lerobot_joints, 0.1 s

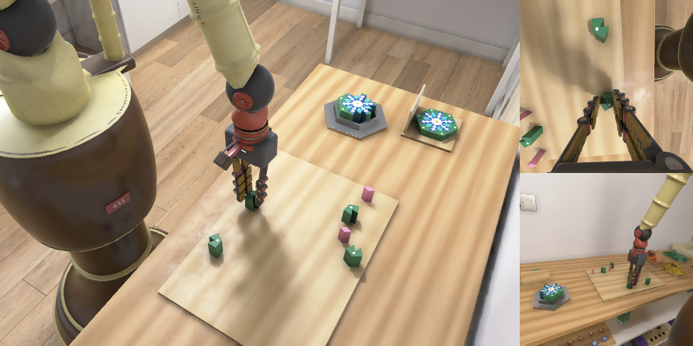R joints -27 12 40 106 0 21 -73, 425 206 59, 0 0 -100, -99 -17 0, 27. Torso joints 254. Camera 855 -209 773, -47 48 -74, 71 70 1
{"j1.pos": -27.4, "j2.pos": 12.1, "j3.pos": 40.3, "j4.pos": 106.0, "j5.pos": 0.4, "j6.pos": 21.3, "j7.pos": -72.7, "grip.pos": 20, "t1.pos": 254.1}

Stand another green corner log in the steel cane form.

{"j1.pos": -27.5, "j2.pos": 11.4, "j3.pos": 40.0, "j4.pos": 106.4, "j5.pos": 0.4, "j6.pos": 21.8, "j7.pos": -72.5, "grip.pos": 0, "t1.pos": 254.0}
